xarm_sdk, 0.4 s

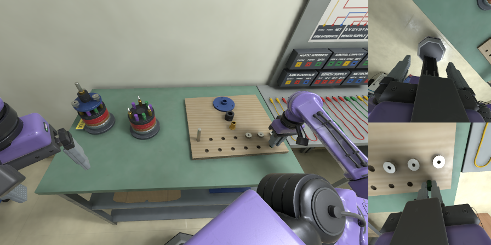R 213 -559 47, 0 0 -100, -43 -90 0, 13. L 349 84 306, 0 0 -100, 0 -100 0, 94. Base. Head -34 49. Camera 115 -45 591, 55 -37 -75, -57 -83 0
right.set_servo_cartesian([212.9, -559.5, 46.6, -179.7, -0.1, -25.4])
right.set_gripper_position(116)
left.set_servo_cartesian([349.2, 84.3, 306.5, -180.0, 0.0, 0.0])
left.set_gripper_position(850)
base.move(0.0, 0.0, 0.0)
head.move(-34.4, 48.6)

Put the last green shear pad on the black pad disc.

right.set_servo_cartesian([262.2, -510.4, 84.4, -179.9, -0.1, -26.2])
right.set_gripper_position(61)
left.set_servo_cartesian([349.1, 84.8, 306.5, -180.0, 0.0, 0.0])
base.move(0.1, 0.1, 0.0)
